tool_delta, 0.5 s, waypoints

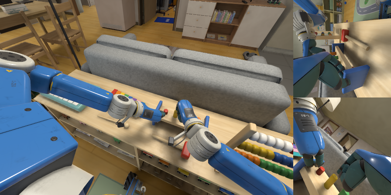R 142 455 348, -2 80 61, -3 -61 79, 0, tips 21 44 81, 17 48 125, 7 43 74. L 51 500 358, 31 69 65, -91 1 42, 12, tips 15 -25 125, 21 -52 125, 4 -51 125. Camera 586, 0 73 68, 100 0 0

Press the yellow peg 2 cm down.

R498481525500500500500t500500500i500500500m500500500 L507504508499502500488t501486497i500506498m500504498
